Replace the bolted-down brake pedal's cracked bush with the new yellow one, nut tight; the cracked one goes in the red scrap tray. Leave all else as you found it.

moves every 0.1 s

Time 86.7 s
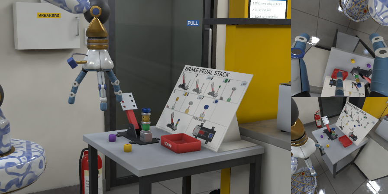C509 R466551549499600500473500596142t500418647i571541647m429541647e389463549

hold
R503496506500507500500t500506500i495497500m505497500
R506491516500519500500t500512500i490494500m510494500
R510490527500531500500t500511500i490494500m510494500
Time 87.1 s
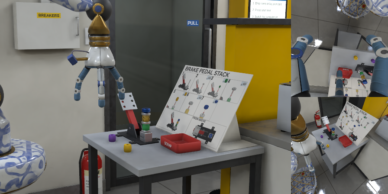C509 R468549554499600499491501600129t500427647i563536647m437536647e389463550

R514494535500540500500t500509499i491495499m509495499
R515499538500545500500t500506500i491495500m509495500
R515501536501547500500t500505500i490495500m510495500
R514502534501547500500t500506500i490494500m510494500
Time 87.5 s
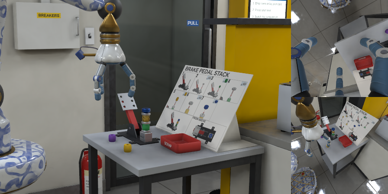C509 R474548569499600499555501584106t500436647i551530647m449530647e396464560

R513502531501547500500t500507500i490494500m510494500
R512503530501546500500t500508500i490494500m510494500e510506525
R511503529500546499500t500508500i490494500m510494500
R511503529500546499500t500508500i490494500m510494500
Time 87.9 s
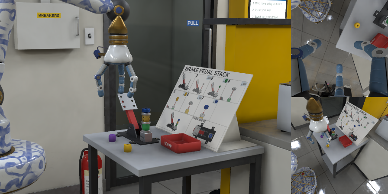C509 R479549582499600499596501530080t500446647i539522647m461523647e401467571

R511504527501547500500t500508500i490494500m510494500
R511504527501546500500t500508500i489494500m511494500
R511504527500546500500t500511500i490495500m510495500e508512530
R511505527500546500500t500512500i495497500m505497500e507514531
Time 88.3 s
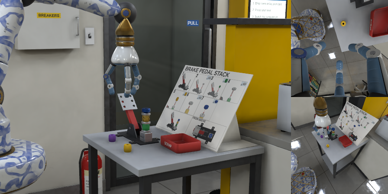C509 R483551593499600499596501470057t500456647i528516647m472516647e405471583

R511505527500547499500t500512500i497498500m503498500e508515530
R511505525500546500500t500506500e507516527
R511505526501546500500t500510497i486492494m514492494e508518527
R511506527501545500500t500503500i499500500m501500500
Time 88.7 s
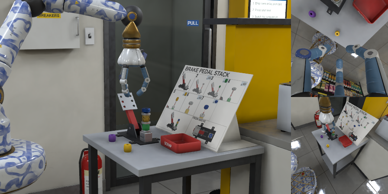C509 R489553606499600500547500412034t500470645i519511644m481511644e409479595

R511507528500546500500t500504499i496498499m504498499
R511507528500545499500t500500501i506504502m494503502
R512508529500545499500
R512508529500545500500i504502501m496502501
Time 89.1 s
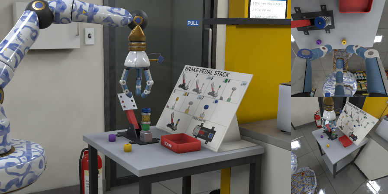C509 R494556618500600499483499402040t500471646i524514646m476513646e413488606

R513509530501546500500
R514511532501546500500e515530519
R514513534500545500500
R513516531500540500500
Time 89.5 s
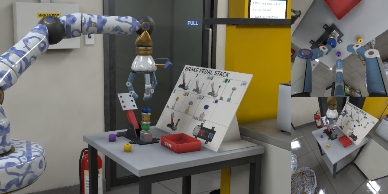C509 R500561633499600499425499434041t500471646i525514646m475514646e420501614

R510518524501532500500
R506513514501520500500
hold
R500500501501501499500
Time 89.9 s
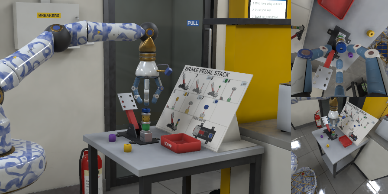C509 R502566638499600499411499454041t500471646i525514646m475514646e424508616

hold
hold
R500501499500501500500
R500506497500504500500
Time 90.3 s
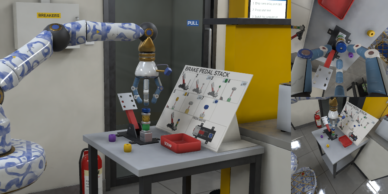C509 R502566637500600500411500455041t500471646i525514646m475514646e423507616

R499512496500508500500
R499516497500510500500
R499515498500509500500
R500509500500505500500
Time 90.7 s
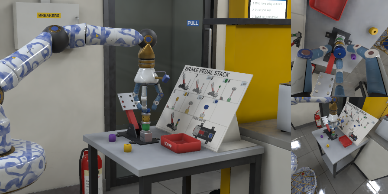C509 R501572636500600500406500466041t500471646i525514646m475514646e422509617

R500503500
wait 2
R500500500t500504500i496498500m504498500
hold
R500501499t500504500i496498500m504498500
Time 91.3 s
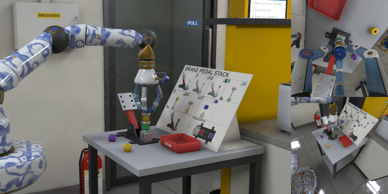C509 R502573636500600500406500467036t500474646i522513646m478513646e422509618

Rt500504500i496498500m504498500
Rt500504500i496498500m501499500
Rt500504500i496498500m499500500
Rt500504500i501500500
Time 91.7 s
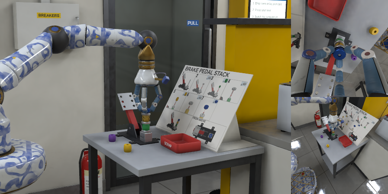C509 R502573636500600500406500467030t500479647i519511647m478512647e422509618

Rt500505498i493496497m509495497
Rt500513493i481489489m520489490
Rt500521489i472484482m528484483
R500499500500494500500t500517492i477487486m523487487
R500499500500484500500
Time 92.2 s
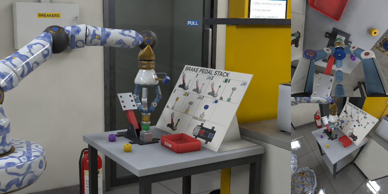C509 R502573636500600500408500461026t500480646i517511646m480510646e422509618

R500499500500469499500i478487487e500497499
R500499500500453499500m524489487
R499499500500443499500t500518491i477486486m525488486
R499499500501441500500t500520489i474484483m528487483
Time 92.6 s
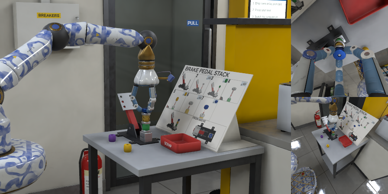C509 R501573636500600500456500410025t500480646i517510646m481510646e423507616

R500499500501440500500t500523487i471483479m530485480e502493493
R500499499500440499500t500524486i470483478m531484479
R500499499500439499500
R500498499500440499500
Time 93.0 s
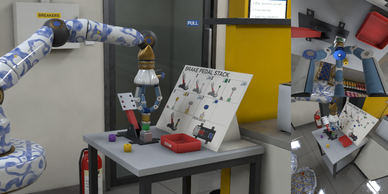C509 R501573637500600500542500409025t500480645i517510646m481510646e424503613

R500498499501440500500
R500498499501441500500e503494492
R500498499500441499500
R500498499500440499500
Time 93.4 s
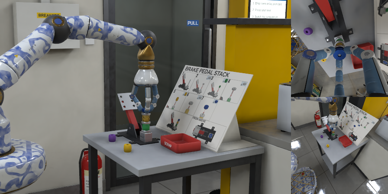C509 R501573637500600499597500475025t500480645i517510646m481510646e425500609

R501498499501440500500
R501498499501440500500
R501498499501440499500
R501498500500440499500e504496493
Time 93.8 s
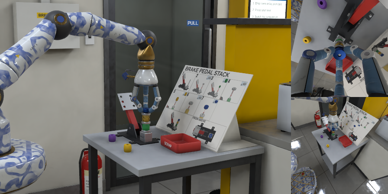C509 R501573636500600500581500559025t500480645i518510646m481510646e427497605

R501497500500440499500
R501497500500439499500
R501497500501440499500
R501497500501440500500
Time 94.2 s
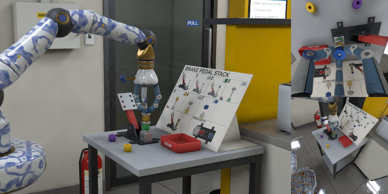C509 R501573636500600500504500600025t500480645i518509646m481510646e429495601

R501497500500440500500e506498492
R501497501500440499500
R501497501501440499500
R501497501501440499500
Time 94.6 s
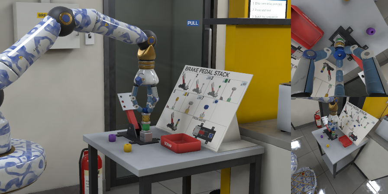C509 R501573636500600500425500566025t500481645i518510646m481510646e432494597

R501497501500440499500
R500496501500440499500e504499493
R500496501501442499500e503498493
R500496501501448499500
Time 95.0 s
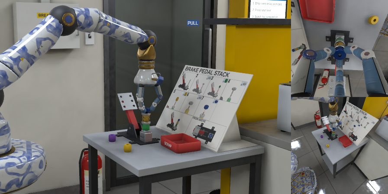C509 R501573636500600500401500486025t500481645i518510646m481511646e434493593

R500496500500462499500
R500496500500481500500
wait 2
Rt500518491i476486485m524488486
Rt500506497i491495496m509495496
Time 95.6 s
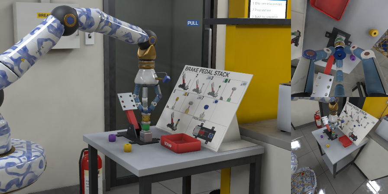C509 R502573636500600500408499462025t500481645i518510646m481511646e435493592

Rt500499500i501500500m499500500
Rt500499500i501500500m499500500
Rt500499500i501500500m499500500
R499500500t500498499i501501499m499501499
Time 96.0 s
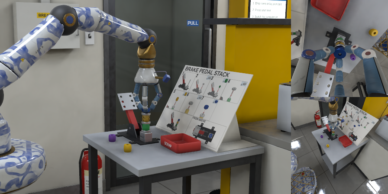C509 R502572636500600500408500462030t500478646i521511647m479512647e435493592

Rt500495500i504503499m496502499
Rt500494501i505504500m496503500
Ri504503500
hold
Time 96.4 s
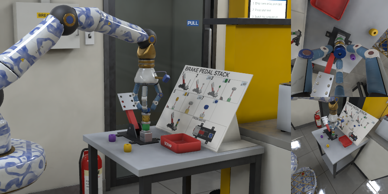C509 R501573636500600500408500462040t500473646i525514646m475514646e435493592

R500500500500504500500t500499500
R500502499500524500500t500499500
R500503499500546500500
R500502500500557501500
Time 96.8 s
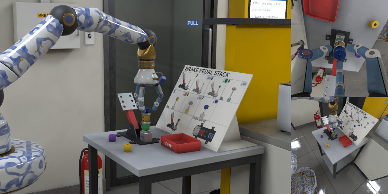C509 R501573636500600500400500495042t500471646i526515646m475515646e434493593

R500500500500559501500
R500500500500559501500e493502511
R500499500500559501500
R500499500500558501500
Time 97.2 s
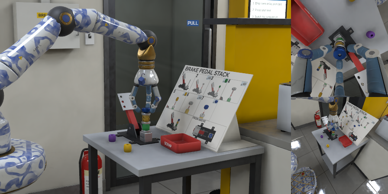C509 R501573636500600500432500573042t500471646i526515646m475515646e432494597

R500500499500559501500
R500500500499559501500
R500500500499559501500e493505512
R500500500500559500500
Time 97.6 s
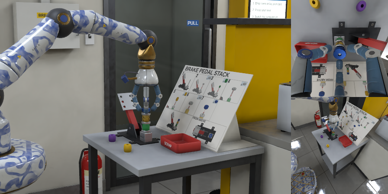C509 R502573636500600500514500599042t500471646i526515646m475515646e430496601

R500499500500558500500
R500499500500558501500
R500500500500559501500
R500500500500559501500e494507511
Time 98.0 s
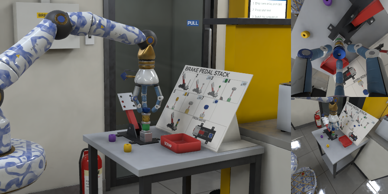C509 R501573636500600500584500554042t500471646i526515646m475515646e427497605

R500500500500558501500
R500500500500558501500
R500500499500558500500
R500500499499559500500
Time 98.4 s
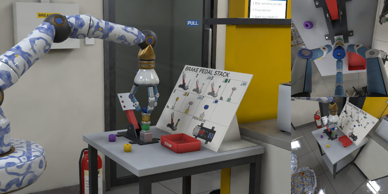C509 R502573636500600500598500481042t500471646i526515646m475515646e426500609

R500500500499559501500e496509510
R500500500500558501500
R499500500500559500500
R500499499500559500500
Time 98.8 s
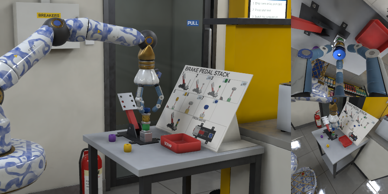C509 R501573636500600500539500408042t500471646i526515646m475515646e424503612

R500499500500559501500e497510509
R500500500500558501500
R500500500499559500500
R500500500499559501500
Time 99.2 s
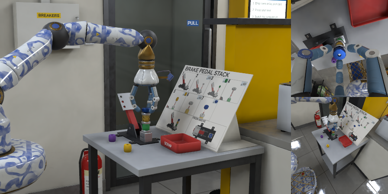C509 R501573636500600500454500411042t500471646i526515646m475515646e423506616

R500500500500556501500
R500500499500548500500e498508507
R500500500500536500500
R500500500500520500500
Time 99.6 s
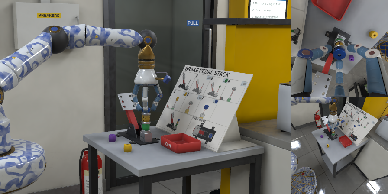C509 R501573636500600500408500462042t500471646i526515646m475515646e422509618

hold
R500499500500501500500
hold
R500500500
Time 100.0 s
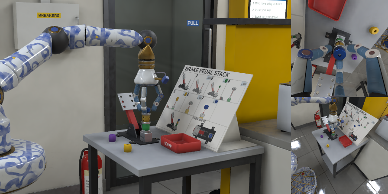C509 R501573636500600500405500468042t500471646i526515646m475515646e422510618

Rt500502500i499499500m502499500
Rt500504500i497498500m504498500
Rt500504500
Rt500504500i497498500m504498500
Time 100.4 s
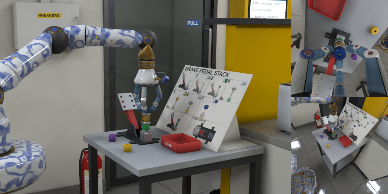C509 R501573636500600500405500468035t500475646i523513646m478513646e422510618

Rt500504500i497498500m504498500
Rt500504500i497498500m504498500
Rt500504500i497498500m499500500
Rt500499500i497498501m499500500
Ri496498501
Rt500505498i496498498m507496497
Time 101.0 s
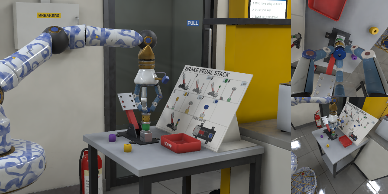C509 R501573636500600500405500468029t500478646i519511647m479512647e422510618

Rt500512496i488494494m514492494
Rt500513495i486492492m516491493
R500500500500496500500t500514494i484491491m517490491
R500500500500476500500m517490491
R500499500500454500500i484491491m518490491
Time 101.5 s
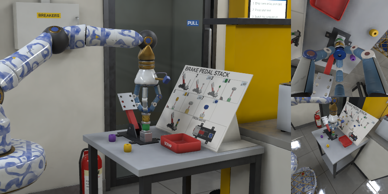C509 R502573636500600500408500462026t500480646i518510646m481511646e422509618

R500499500500443499500t500515493i483490490m519489490
R499499500500441499500t500517492i481489488m522488488e501493495
R499499499500441499500t500518491i479487487m524487486
R500499499500441500500i478488487
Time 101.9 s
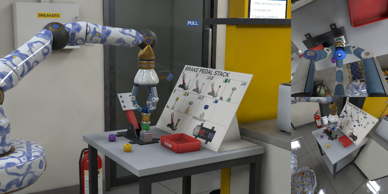C509 R501573637500600500465500406026t500480646i518510646m481511646e423506615

R500499499500441500500
R500499499501441499500t500519491e502492494
R500499499501441499500
R500499499500441499500
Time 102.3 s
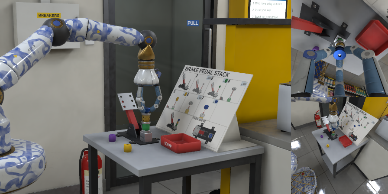C509 R501573637500600500558500419025t500480646i518510646m481511646e424502612

R500499499500441499500
R501499499500442499500
R501499499500442499500
R501499499500441500500e504496492
